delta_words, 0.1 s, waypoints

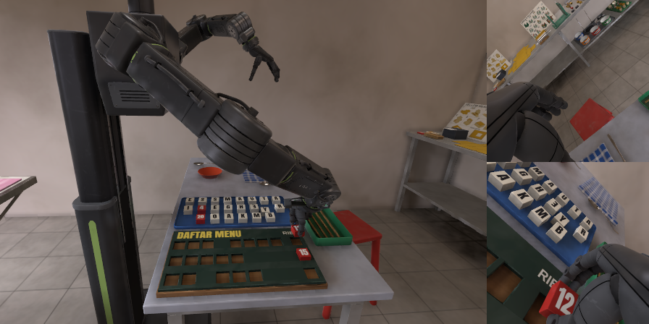R 171 420 646, 1 100 0, -10 0 99, 31, tips 12 17 104, 20 60 105, 5 61 105, -8 34 49, -18 34 44. L 78 12 1012, 0 100 0, -99 0 -11, 81, tips 13 10 103, 18 -89 104, 3 -90 105, -11 -90 102, -24 -88 86. Base. Camera 482, 1 32 95, 100 -3 0

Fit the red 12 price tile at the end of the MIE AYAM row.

R right 1 down 1 near 5 tipaway 0 close 15t501515497i499491498m500494498r500500500l500500500 L right 0 tipaway 0 B500500500
